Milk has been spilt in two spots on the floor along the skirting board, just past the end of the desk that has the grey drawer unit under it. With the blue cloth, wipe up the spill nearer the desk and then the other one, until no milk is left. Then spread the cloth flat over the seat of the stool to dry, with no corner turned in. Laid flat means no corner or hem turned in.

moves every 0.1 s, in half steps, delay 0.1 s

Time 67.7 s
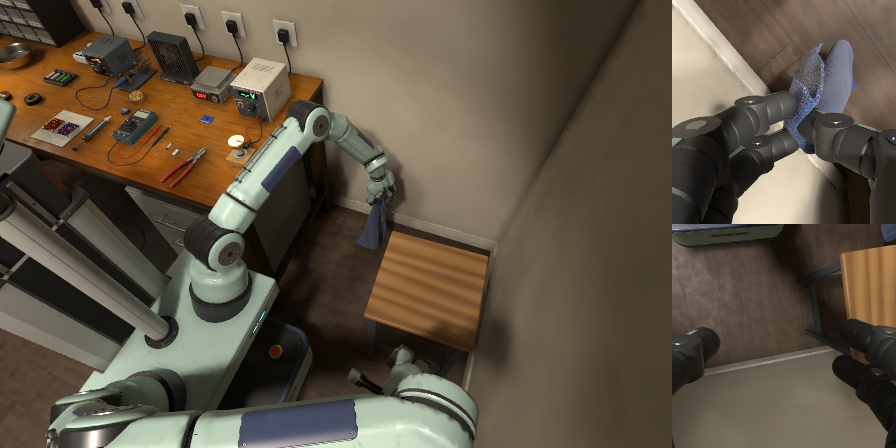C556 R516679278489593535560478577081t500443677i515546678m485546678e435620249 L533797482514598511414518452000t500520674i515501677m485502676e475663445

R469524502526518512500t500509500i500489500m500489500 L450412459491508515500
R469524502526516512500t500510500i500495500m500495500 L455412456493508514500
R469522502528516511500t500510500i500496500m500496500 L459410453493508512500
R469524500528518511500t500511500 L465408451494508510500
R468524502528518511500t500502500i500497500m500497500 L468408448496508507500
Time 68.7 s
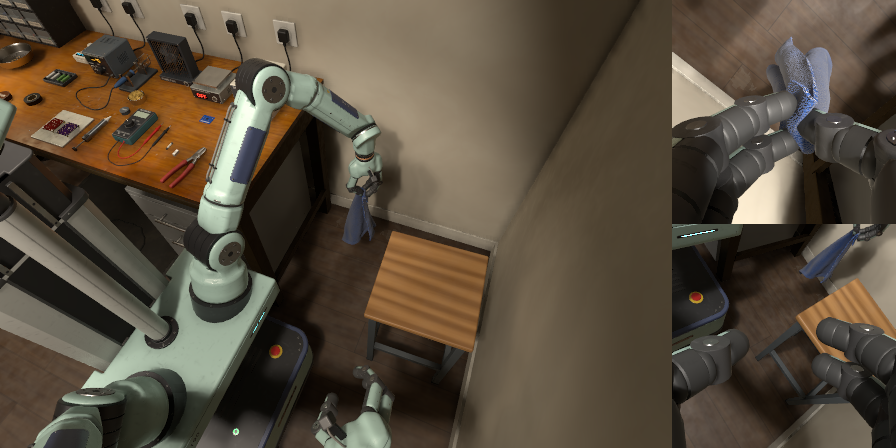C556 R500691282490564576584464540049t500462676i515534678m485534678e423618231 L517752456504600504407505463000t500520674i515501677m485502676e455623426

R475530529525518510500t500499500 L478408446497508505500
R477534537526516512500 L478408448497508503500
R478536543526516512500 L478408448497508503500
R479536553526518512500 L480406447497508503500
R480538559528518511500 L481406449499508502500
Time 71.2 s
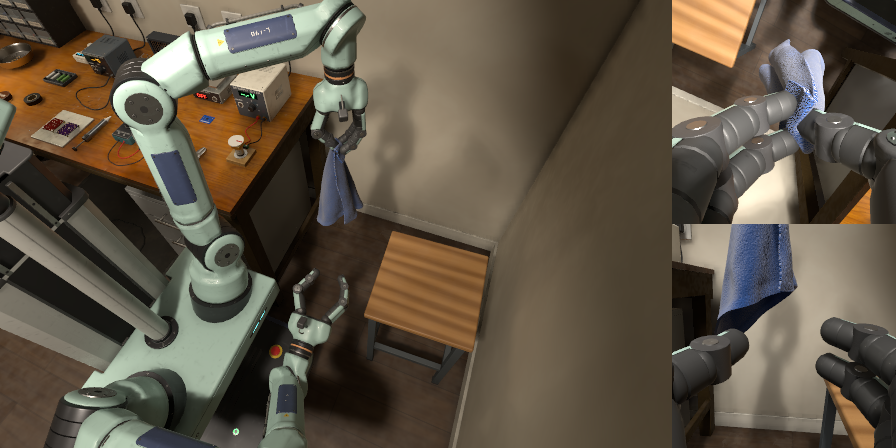C556 R488731359534486593594500465053t500461676i515537678m485537678e467670240 L501655411500600500401500486000t500520674i515501677m485502676e417599385

hold
hold
hold
hold
hold
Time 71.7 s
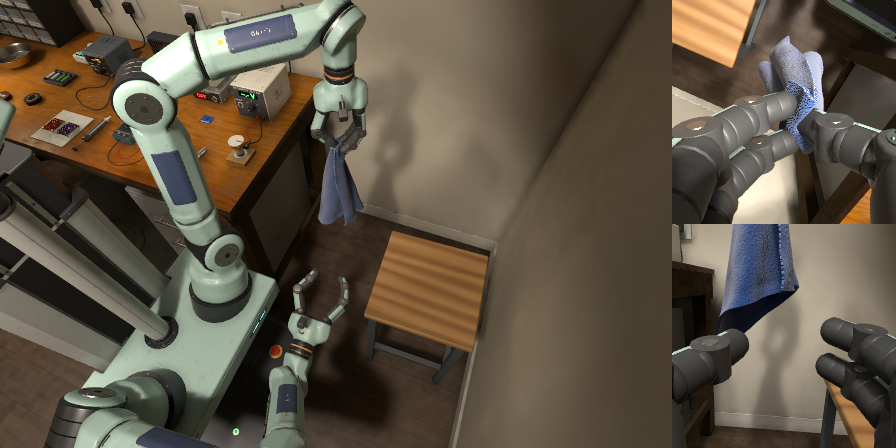C556 R488731359534486593594500465053t500461676i515537678m485537678e467670240 L501655411500600500401500486000t500520674i515501677m485502676e417599385

hold
hold
hold
hold
hold
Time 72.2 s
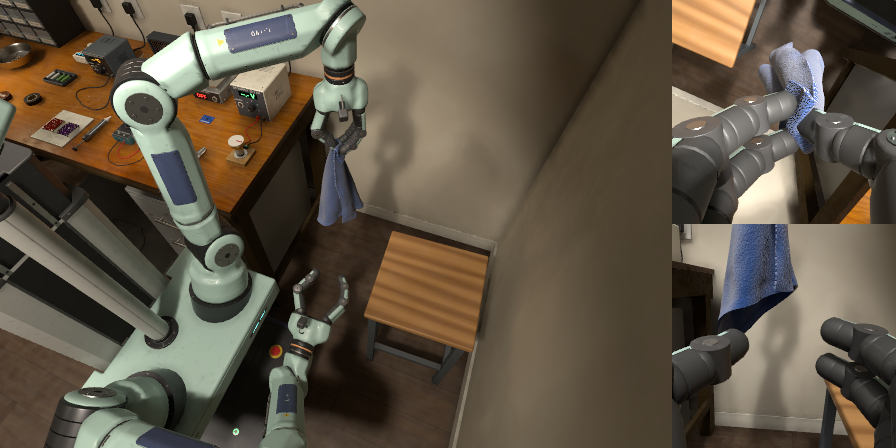C556 R488731359534486593594500465053t500461676i515537678m485537678e467670240 L501655411500600500401500486000t500520674i515501677m485502676e417599385

hold
hold
hold
hold
hold
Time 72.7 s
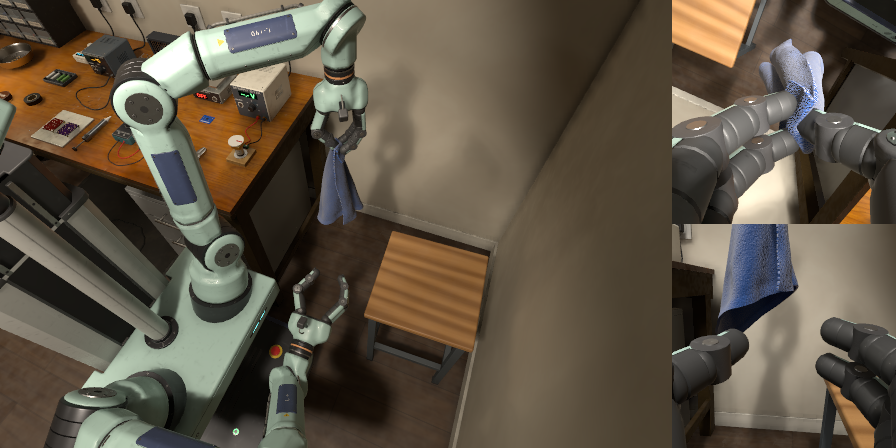C556 R488731359534486593594500465053t500461676i515537678m485537678e467670240 L501655411500600500401500486000t500520674i515501677m485502676e417599385

hold
hold
hold
hold
hold
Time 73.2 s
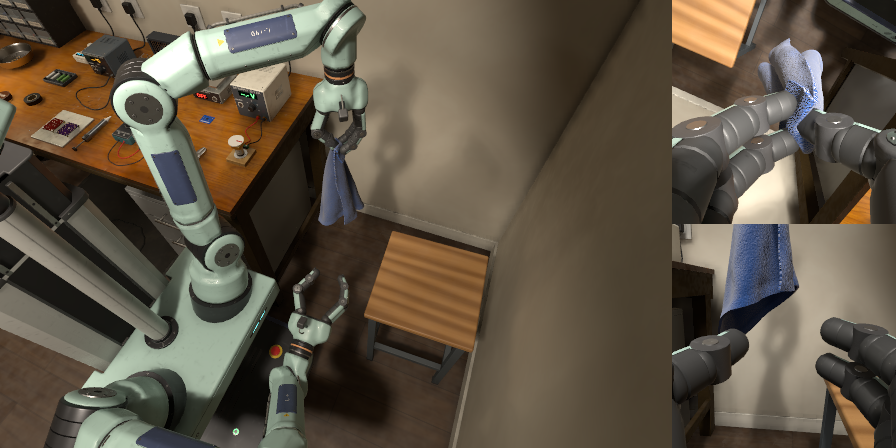C556 R488731359534486593594500465053t500461676i515537678m485537678e467670240 L501655411500600500401500486000t500520674i515501677m485502676e417599385

hold
hold
hold
hold
hold
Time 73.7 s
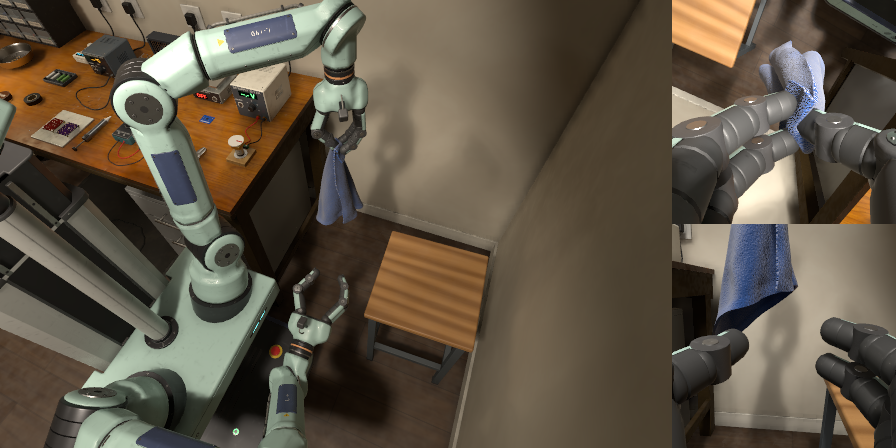C556 R488731359534486593594500465053t500461676i515537678m485537678e467670240 L501655411500600500401500486000t500520674i515501677m485502676e417599385

hold
hold
hold
hold
hold
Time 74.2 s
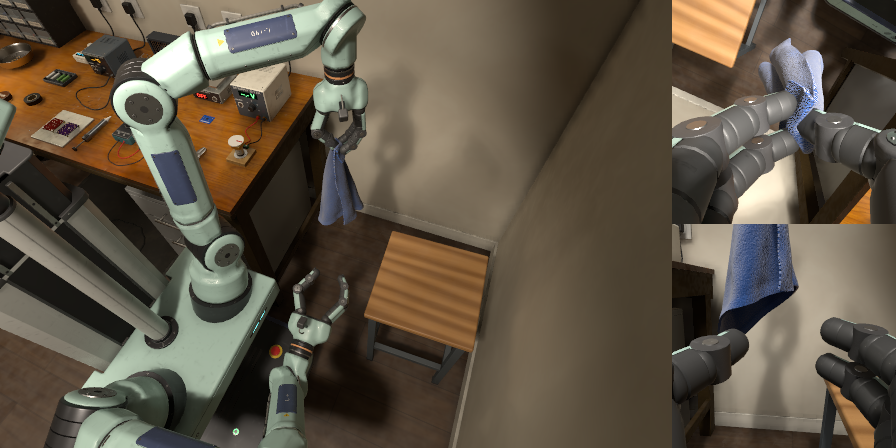C556 R488731359534486593594500465053t500461676i515537678m485537678e467670240 L501655411500600500401500486000t500520674i515501677m485502676e417599385

R501498504502502499500
R504492524503506497500t500504500i500496500m500496500
R510484545507510496500t500505500i500495500m500495500
R514476569511516495500t500505500i500495500m500495500
R517470582513520493500i500498500m500498500
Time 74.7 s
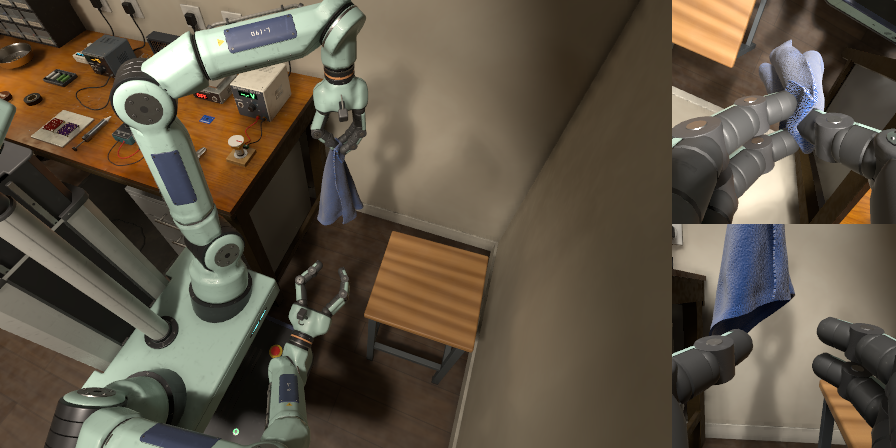C556 R490728368540481589591500459045t500466676i515533678m485533678e470675247 L501655411500600500401500486000t500520674i515501677m485502676e417599385

R518468592514522492500t500511497i500492498m500492498
R518468592514522492500t500501500i500499500m500499500
R520472586513520495500t500506499i500494499m500494499
R524476574511516495500t500496502i500502501m500502501
R526482559507512496500t500497501
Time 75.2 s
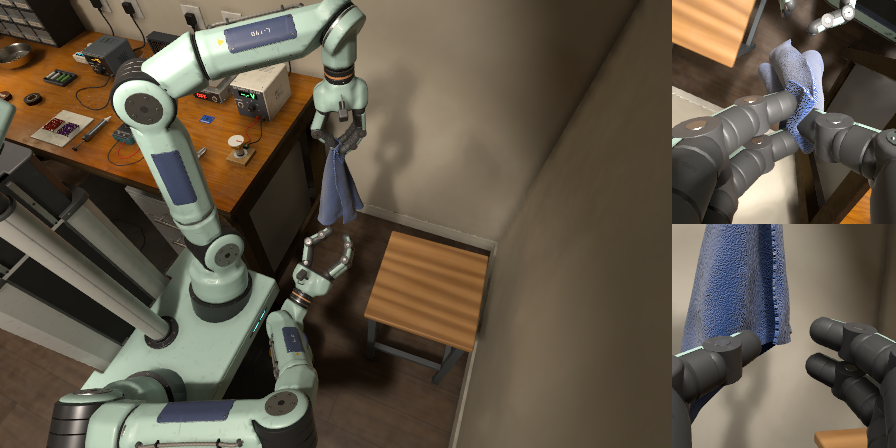C556 R496720390553468578583500444033t500472676i515528677m485528677e474686269 L501655411500600500401500486000t500520674i515501677m485502676e417599385

R527486547
R529490538502504499500
R529494532
R517496518
R507496504
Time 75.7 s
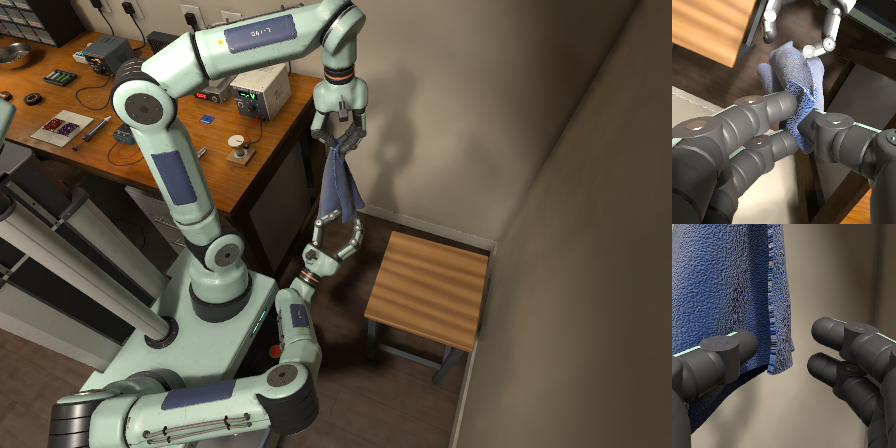C556 R502718400556466575580500441039t500468677i515530678m485530678e474687278 L501655411500600500401500486000t500520674i515501677m485502676e417599385

hold
R500500500
hold
hold
hold
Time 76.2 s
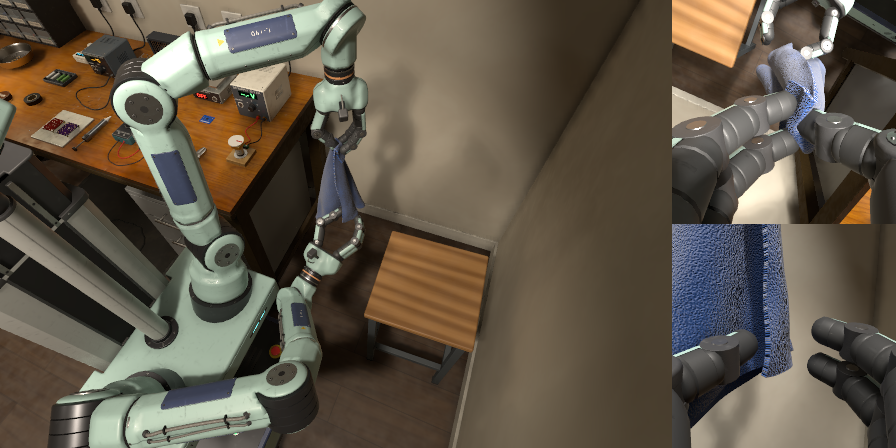C556 R503718400556466575580500441039t500468677i515530678m485530678e474686278 L501655411500600500401500486000t500520674i515501677m485502676e417599385

hold
hold
hold
hold
hold
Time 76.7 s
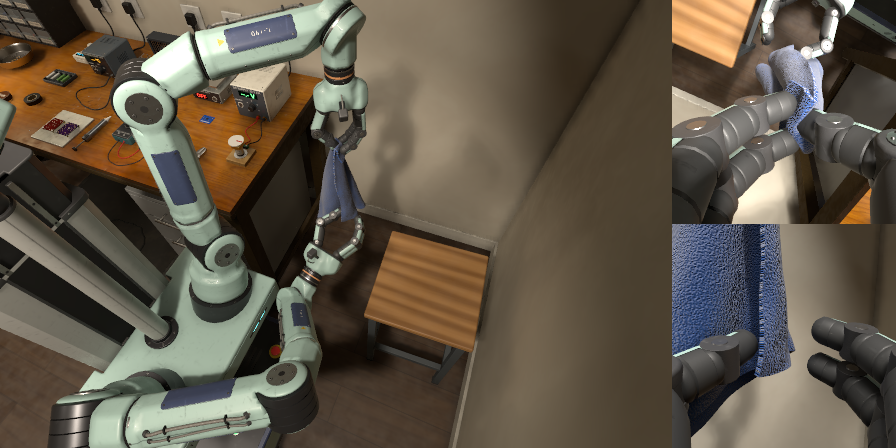C556 R503718400556466576580500441039t500468677i515530678m485530678e474686278 L501655411500600500401500486000t500520674i515501677m485502676e417599385

hold
hold
hold
hold
hold
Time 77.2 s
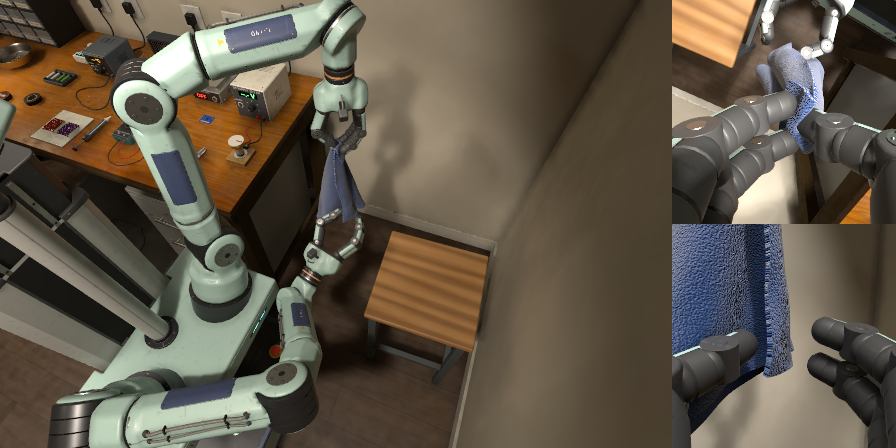C556 R503718400556466576580500441039t500468677i515530678m485530678e474686278 L501655411500600500401500486000t500520674i515501677m485502676e417599385

hold
hold
hold
hold
Rt500503500i500497500m500497500
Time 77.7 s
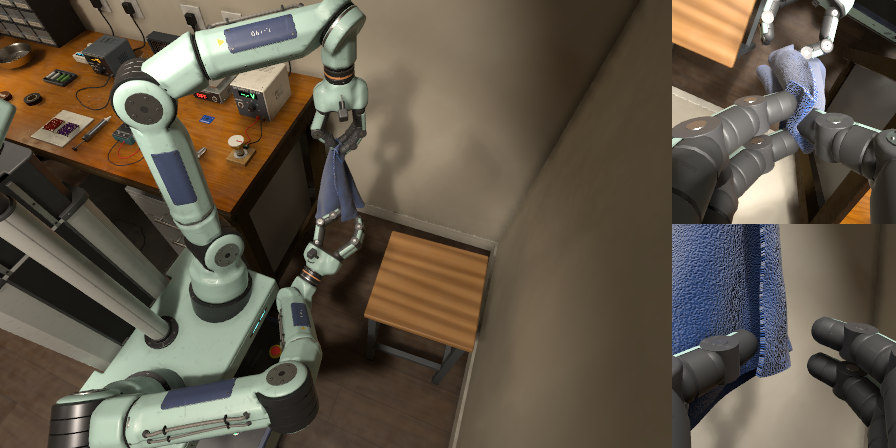C556 R503718400556466576580500441039t500468677i515530678m485530678e474686278 L501655411500600500401500486000t500520674i515501677m485502676e417599385

Rt500505500i500495500m500495500
Rt500505500i500495500m500495500
Rt500505500i500495500m500495500
Rt500505500i500495500m500495500
Rt500505500i500495500m500495500
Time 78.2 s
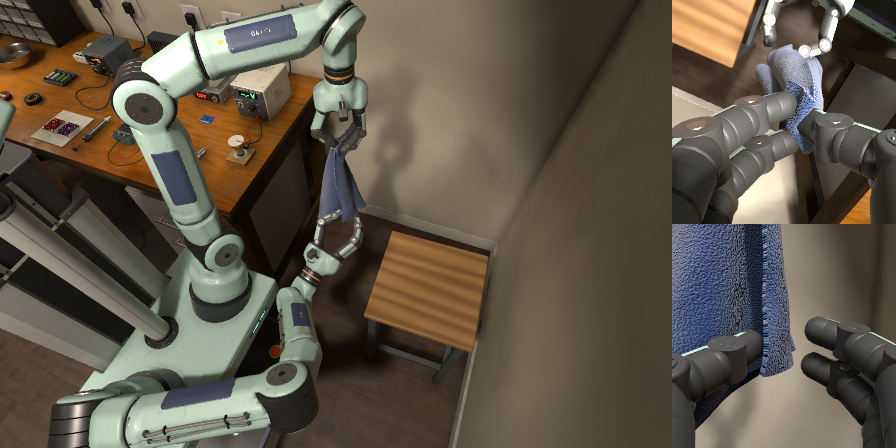C556 R503718400556466576580500441024t500476676i515523678m485523678e474686278 L501655411500600500401500486000t500520674i515501677m485502676e417599385

Rt500505500i500495500m500495500
Rt500505500i500495500m500495500
Rt500505500i500495500m500495500
Rt500505500i500495500m500495500
Rt500505500i500495500m500495500
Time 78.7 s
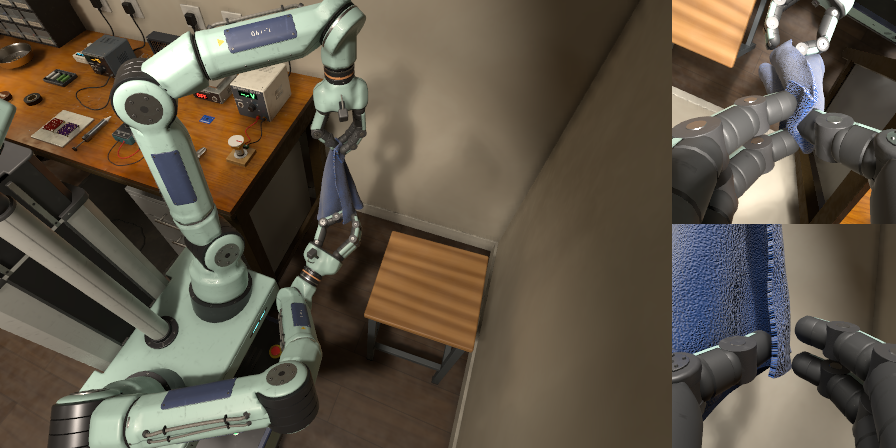C556 R503718400556466576580500441011t500483676i515516678m485516678e474686278 L501655411500600500401500486000t500520674i515501677m485502676e417599385

Rt500505500i500495500m500495500
Rt500505500i500495500m500495500
Rt500505500i500495500m500495500
Rt500505500i500495500m500495500
Rt500505500i500494500m500494500
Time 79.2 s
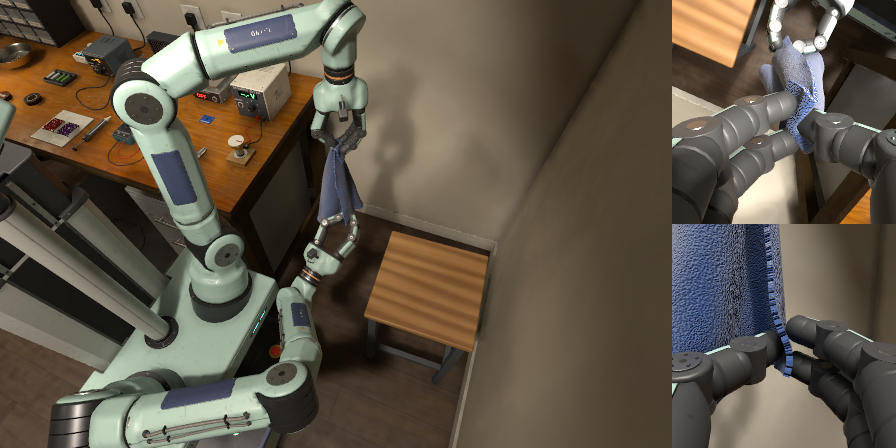C556 R503718400556466576580500441000t500489677i515510679m485510679e474686278 L501655411500600500401500486000t500520674i515501677m485502676e417599385

Rt500506499i500493499m500493499
Rt500503499i500497499m500497499
Rt500515493i500488494m500488494
Rt500526486i500480490m500480490
Rt500533481i500474486m500474486
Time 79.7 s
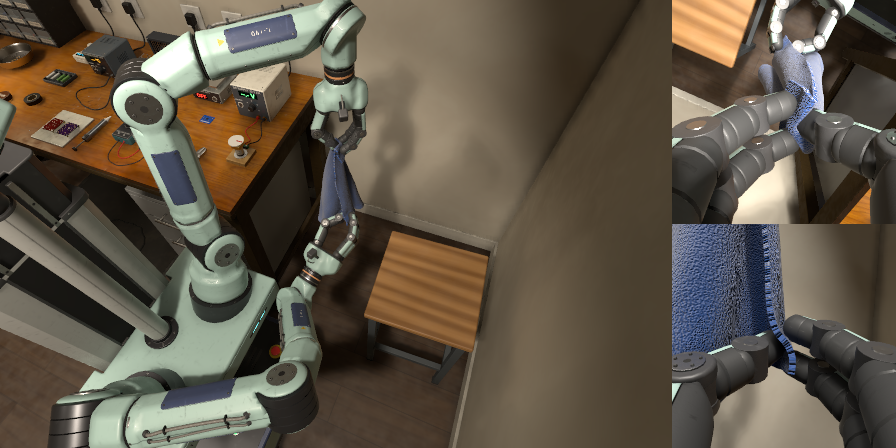C556 R503718400556466576580500441000t500490677i515508679m485509679e474686278 L501655411500600500401500486000t500520674i515501677m485502676e417599385

Rt500532481
hold
hold
hold
hold
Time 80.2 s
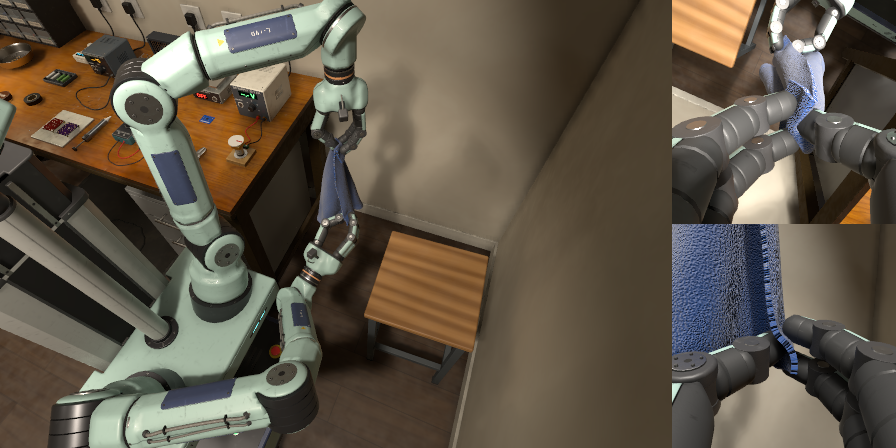C556 R503718400556466576580500441000t500491677i515508679m485508679e474686278 L501655411500600500401500486000t500520674i515501677m485502676e417599385

hold
hold
hold
hold
hold
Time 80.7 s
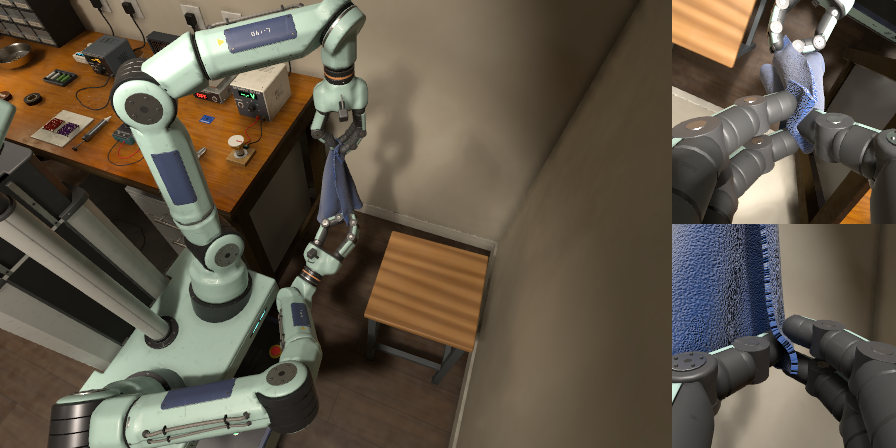C556 R503718400556466576580500441000t500491677i515508679m485508679e474686278 L501655411500600500401500486000t500520674i515501677m485502676e417599385

hold
hold
hold
hold
R498504492494498502500 L504508507500490500500
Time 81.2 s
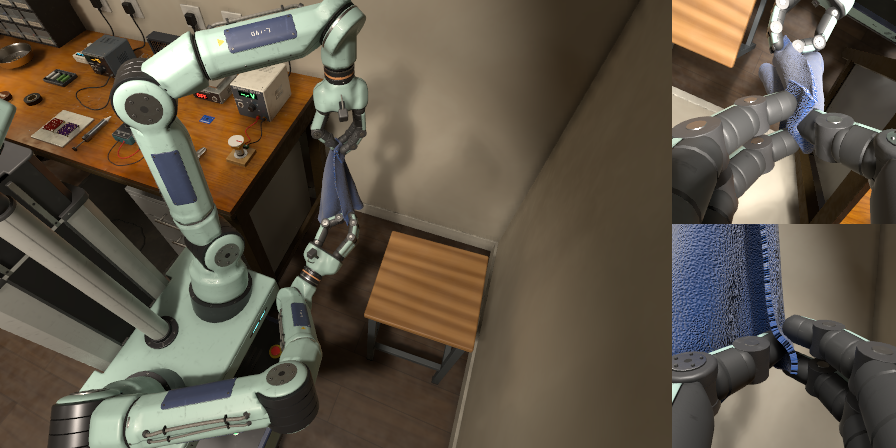C556 R502718400556466576581500441000t500491677i515508679m485508679e474686278 L501655411500600500401500485000t500520674i515501677m485502676e417599385

R498512484489496505500 L510520516500480500500
R498516476485494506500 L515532527500470500500
R496518470481492507500 L519540532500462500500
R493516465478490510500 L520548538500456500500
R492514461476490510500e486436454 L523554541500454500500
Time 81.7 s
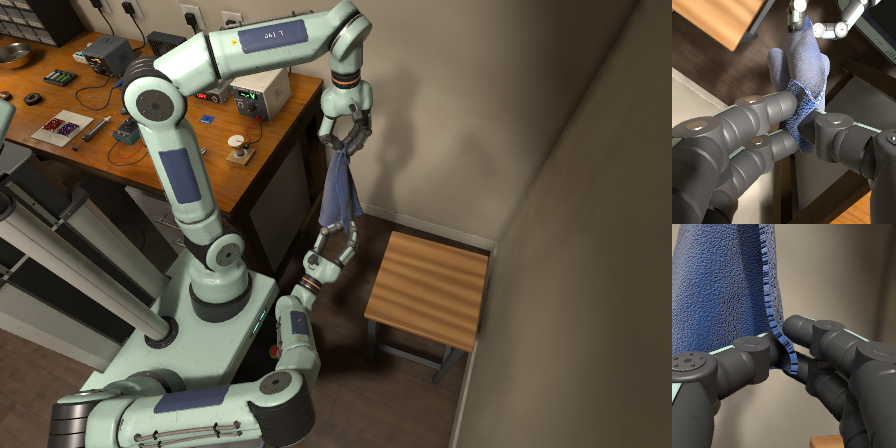C556 R501722392552483584585496447000t500491677i515508679m485508679e472676271 L506666419500600500411500454000t500520674i515501677m485502676e422599388

R492510461476490510500i500475487 L525560541500452500500
R492506463476490510500 L525564541499452498500
R493500465475490509500 L523568540501452498500
R494498469475490509500 L522570536502452499500
R495496472474490511500 L522572529500452500500
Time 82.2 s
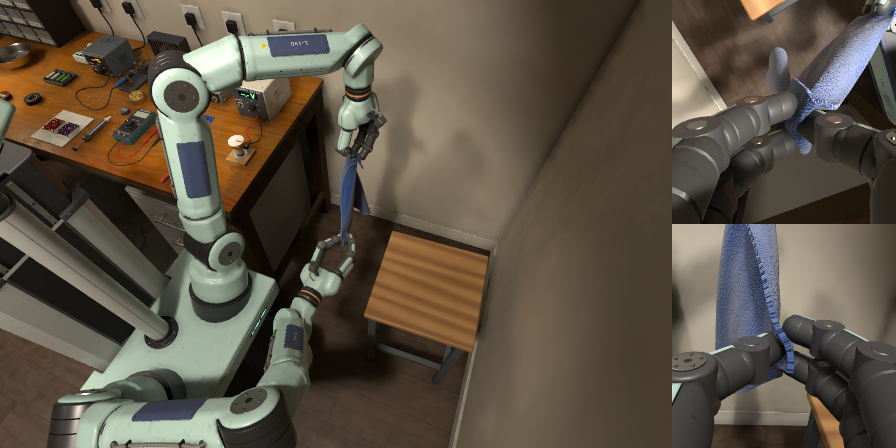C556 R499724383545506589589493455000t500491677i515508679m485508679e466657261 L512684429499600500440499420000t500520674i515501676m485502676e430602396

R496494476474490511500 L522574527499452498500
R497494482476490510500e465444478 L519572524501452498500
R500498485476490510500 L517572518502452499500
R503500489476490510500 L518570514500452500500
R504500493476490510500 L515566511500452500500
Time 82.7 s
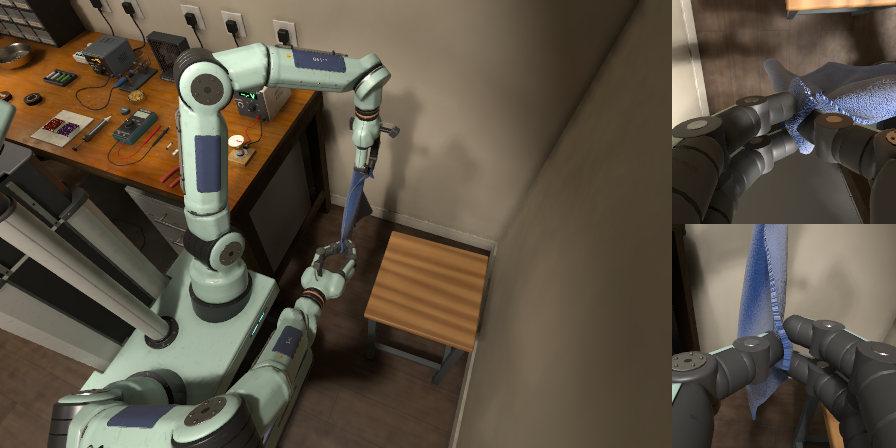C556 R499724379536528589593493464000t500491677i515508679m485508679e457642256 L517702434499600499476499403000t500520674i515501676m485501676e438606405

R509504494476490510500 L517562508501452498500
R511506493475490509500 L518560504501452498500
R513510495473490509500 L517556502500452500500
R515512496476490510500 L519554501500452500500
R523522492480494511500 L526556497502458499500e526524535
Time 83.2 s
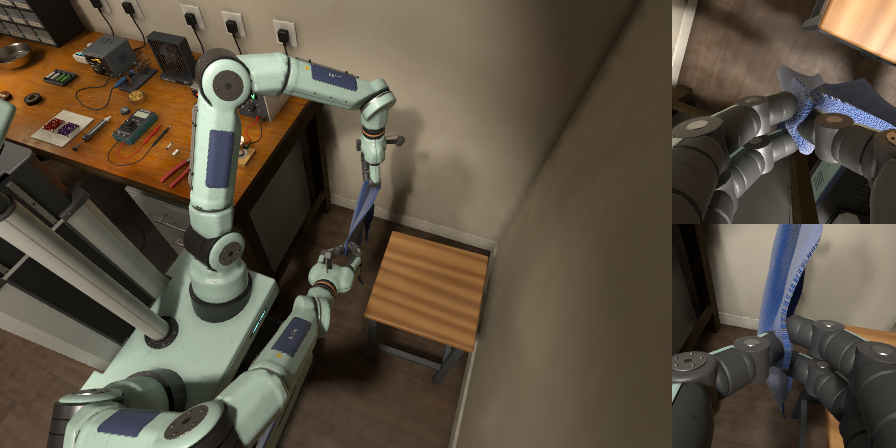C556 R501726378525550583597494474000t500491677i515508678m485508679e457642252 L522718436500600499520499402000t500520674i515502676m485501676e445611412

R534538487485500512500 L533560493501466498500
R550558485495508512500 L549568489499478496500
R567572478503518512500 L565572479499492496500
R578574467507522513500 L575568472498500494500
R581562462509522512500 L576558466500500492500
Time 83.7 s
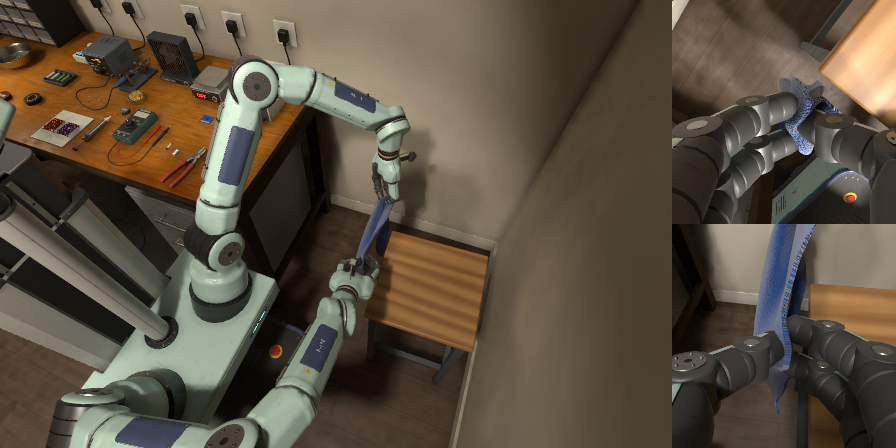C556 R516741373526556579594504465000t500491677i515508678m485508679e465658249 L536736431502600498535498406000t500520674i515502676m485501676e458622423

R582554450509522512500 L577548455500500492500
R579546440507522513500 L575540445497500490500
R579534430507522511500 L572530434497500488500e546536502
R575526423509524510500e498546453 L568520426497498488500
R574518419509524512500e494540452 L567512423497500490500
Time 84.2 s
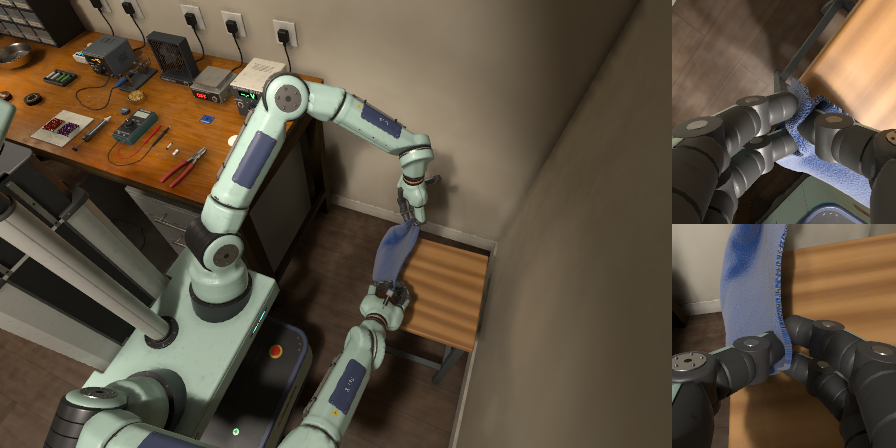C556 R540753355537553576582519446000t500491677i515507678m485508679e468676238 L557746414510599496535493407000t500520674i515502676m485501676e472633424

R573512417507522513500 L569508422497504490500
R579508422507522511500 L571506425497510488500
R583510431507522513500 L576508435499514490500
R590510439509522512500 L584508443501518489500
R594510449509524512500 L590506450502524491500e557554479
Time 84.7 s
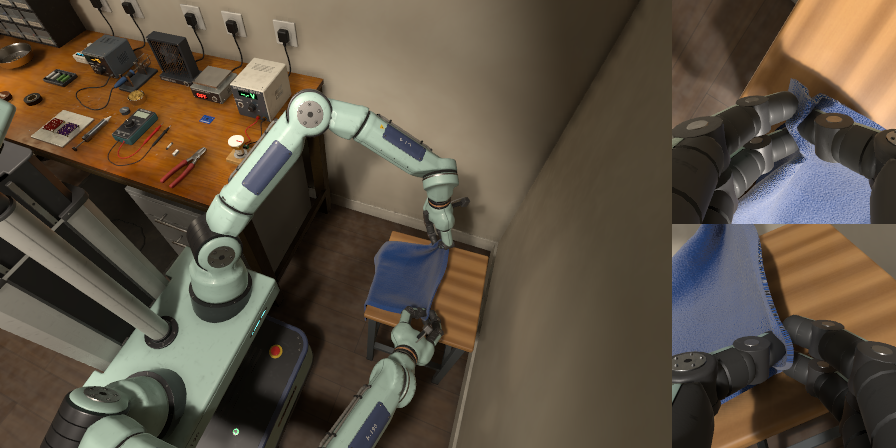C556 R560755337545553572569531435000t500491677i515507678m485508679e468690229 L576748397517598494524490404000t500520674i515502676m485502676e486642418

R595508459507522511500 L589504460502526493500
R587506471506520509500 L583506470504526493500
R565506479504516507500 L562508477505524495500
R540502487503510503500 L538508486505522497500
R517498495 L517510494505522497500
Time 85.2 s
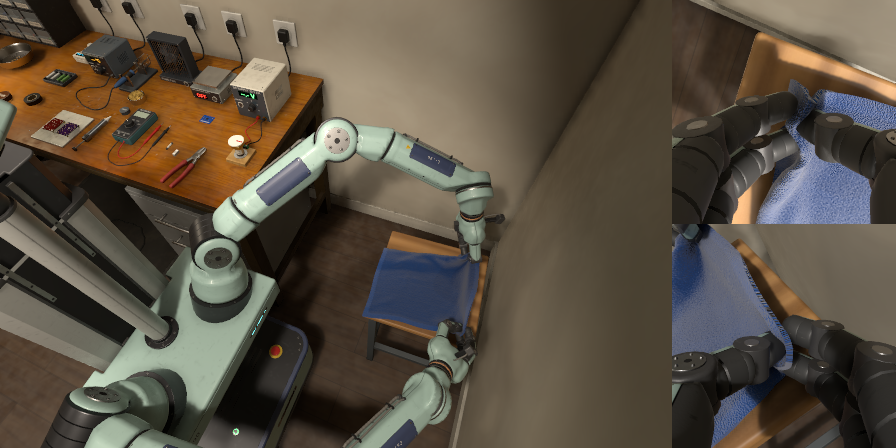C556 R580757330551553568555540427000t500491677i515507678m485508679e471700237 L595750389519598493499493400000t500520674i515501677m485502676e499655411

L507512494505524497500
L503514495503524497500
L502516493503524497500
L503524487503522497500
L501530479504518499500
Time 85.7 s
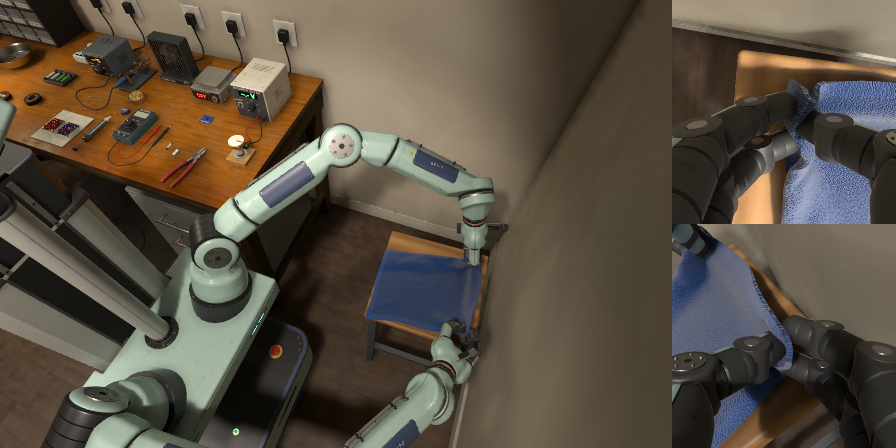C556 R580757330551553568555540427000t500491677i515507678m485508679e471700237 L596755387520598493480497402000t500520674i515501677m485502676e500658411

L498528469502510499500
L495522466e507510494
L496510478
L498502492
L499498498
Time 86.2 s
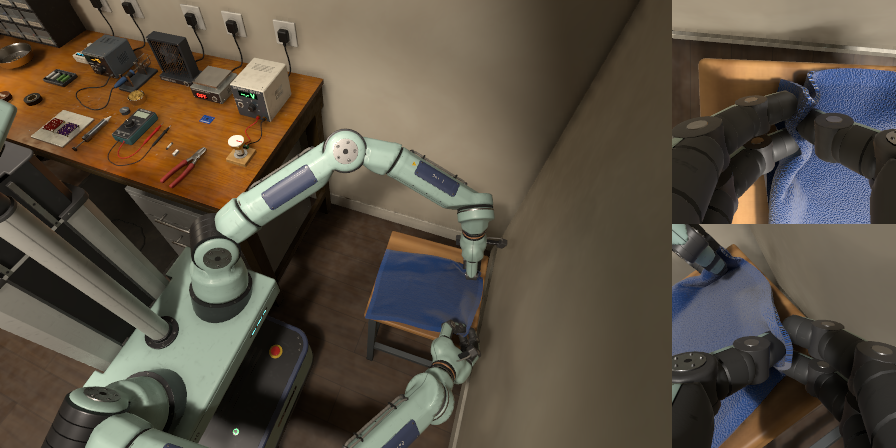C556 R580757330551553568555540427000t500491677i515507678m485508679e471700237 L596759381520598493475498403000t500520674i515501677m485502676e502660410

hold
R498496501 L499496502
R491476506497494497500 L492472510501492502500
R480454511494486491500 L485442521499482504500
R469432516493482489500 L476418527500478506500
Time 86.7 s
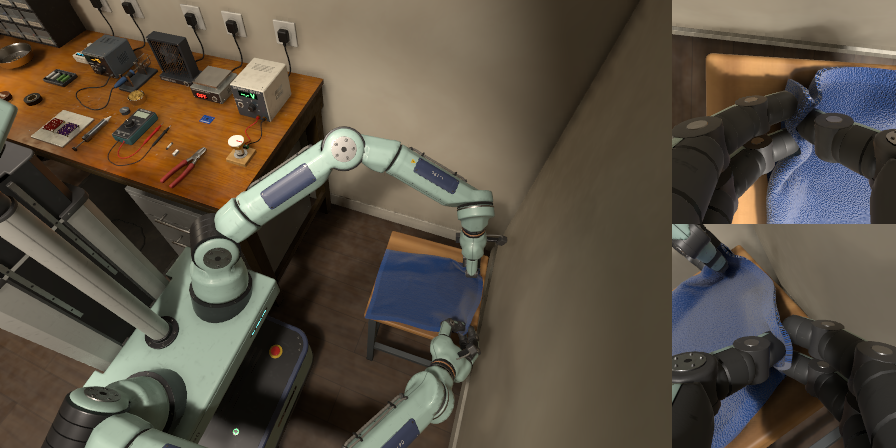C556 R577751331549553569561536430000t500491677i515507678m485508679e470697236 L593751384519598494484497401000t500520674i515501677m485502676e500656410

R462420520493480489500 L469406533500476506500
R457412526493480489500 L467400533500478506500e462444506
R455412526494482491500 L464400534500478506500e461448508
R452416529494482491500 L458406538500478508500
R446422531493480489500 L453408541500476508500
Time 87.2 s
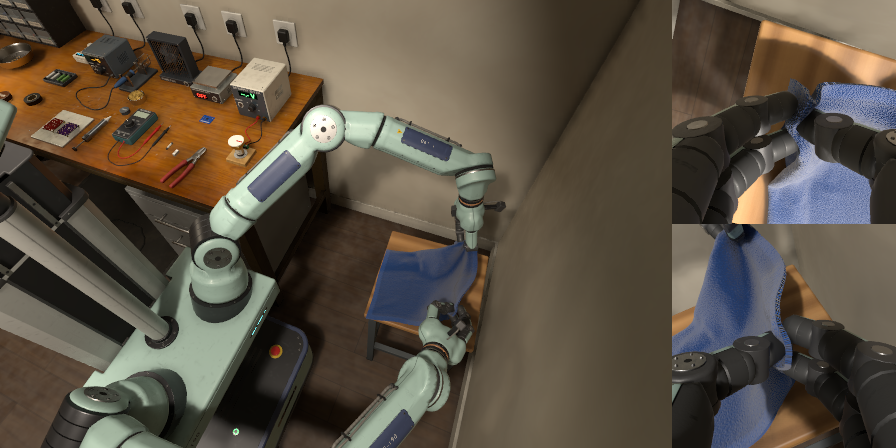C556 R566730338543553573574526438000t500491677i515507678m485508679e468683231 L585728393515599497503497400000t500520674i515501677m485502676e489641411

R441428534493480489500 L448414547500476506500
R435432538496482491500 L443422550500476506500
R431440543496482491500 L437428552500478506500
R429448543494480491500e485452500 L433436553498478509500
R423456545493480489500 L427448554498478509500
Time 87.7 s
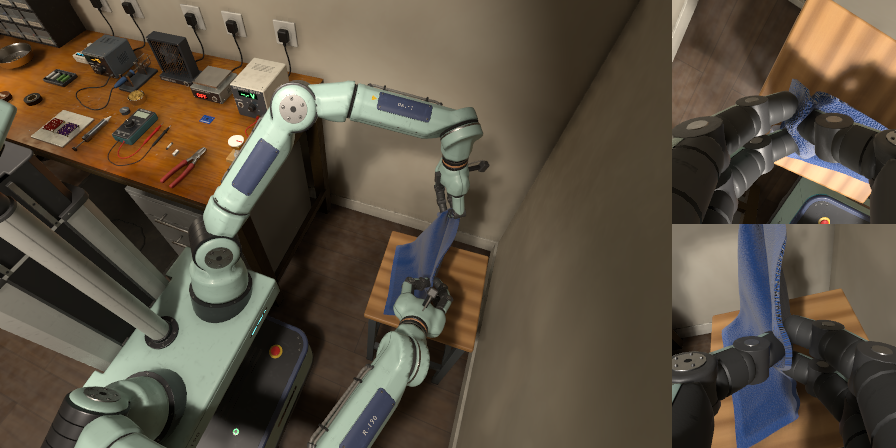C556 R548713348535554577586515451000t500491677i515507678m485508679e464671230 L569708406510599499524496403000t500520674i515502676m485502676e474627413

R421462546493480489500 L422462551500476508500
R418472548494482491500m500475487 L418472550500476506500
R418482550494482491500 L417482553500476506500
R417494553493480489500 L416496557500476508500
R416504551494480491500e494472516 L416506557500478508500
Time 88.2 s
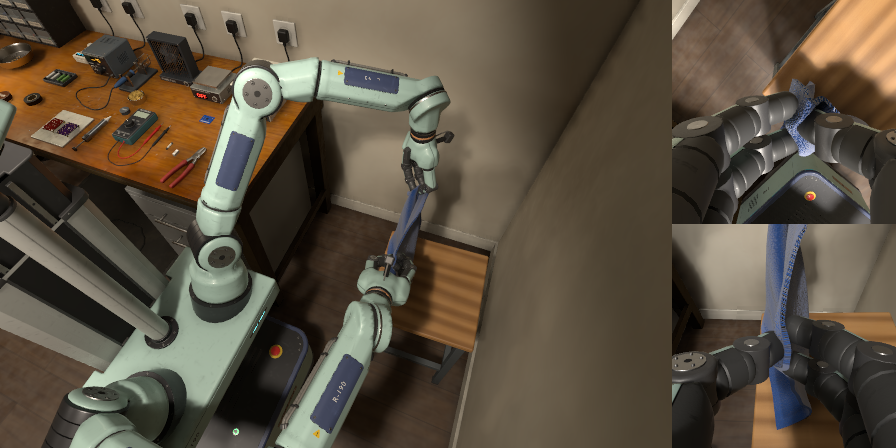C556 R526707362527556579594503465000t500491677i515507678m485508679e461660232 L547701419505600499544497410000t500520674i515502676m485501676e456616412

R416516551496480491500 L418518557500478508500
R418526550496482491500 L420526556500478506500
R423534547496488493500 L423536555501484504500
R429534545497494497500 L427538552501490502500
R439532537 L441532542
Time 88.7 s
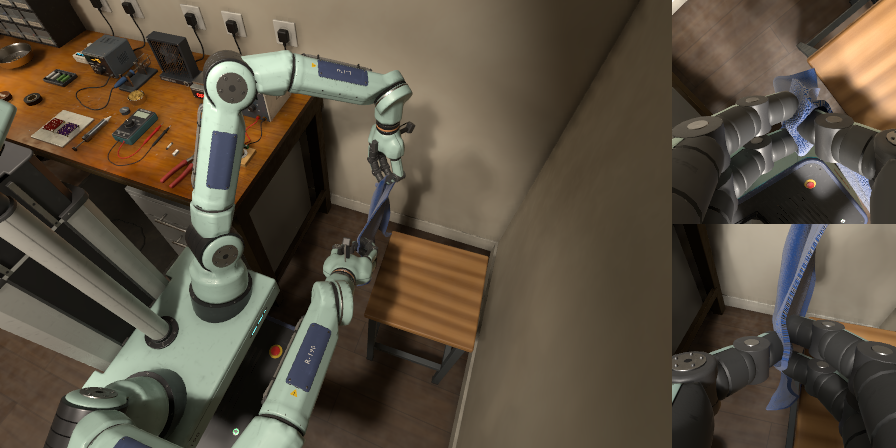C556 R504714376521557579597496478000t500491677i515508678m485508679e459651240 L524709434501600499558499419000t500520674i515502676m485501676e444610409

R455526526500498500500 L457524534
R474514513 L476514521502500501500
hold
hold
hold
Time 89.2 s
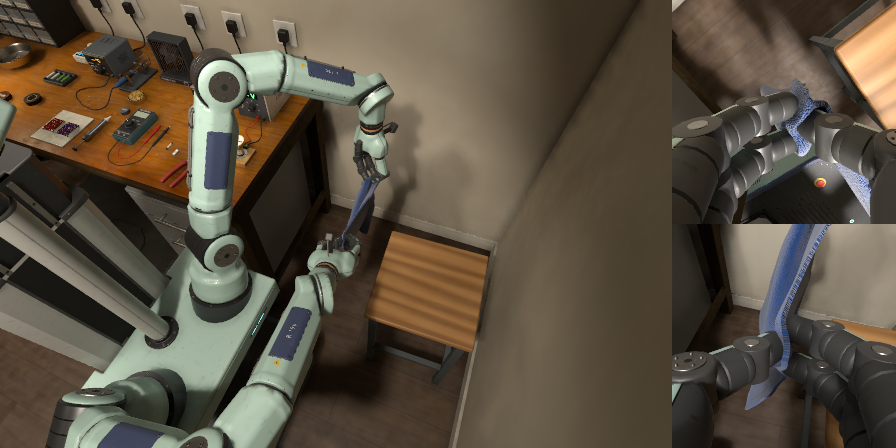C556 R499717379520557579598496478000t500491677i515508678m485508679e457645246 L519712436500600499558500419000t500520674i515502676m485501676e442609408

R501500498
hold
hold
hold
hold
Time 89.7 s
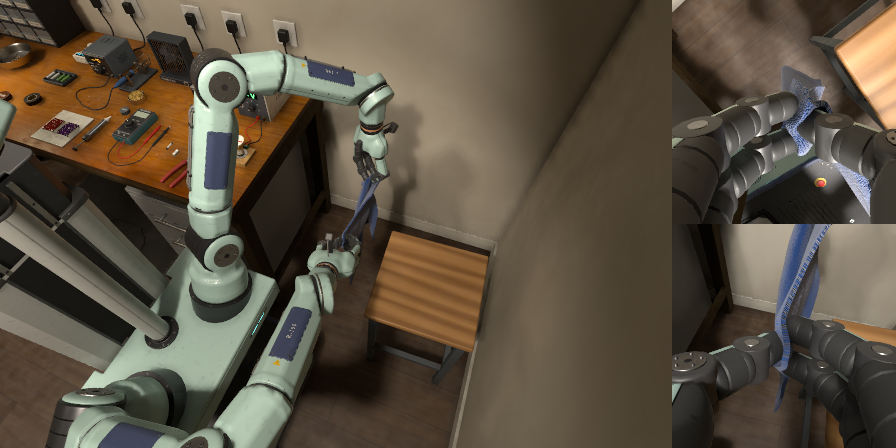C556 R499717379520557579598496478000t500491677i515508678m485508679e457645246 L519711436500600500558500419000t500520674i515502676m485501676e442609409

hold
hold
hold
hold
hold
